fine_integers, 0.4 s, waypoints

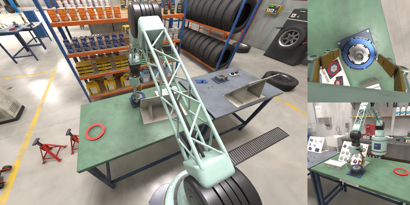R 930 -4 936, 0 0 -100, 86 -50 0, 156. Base. Camera 55 179 1712, 66 -27 -71, -38 -93 0
92958,-431,93625,-27207,-15657,45,15595,0,0,0

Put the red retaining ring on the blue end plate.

92952,-421,94177,-27210,-15654,39,15597,3,0,-1
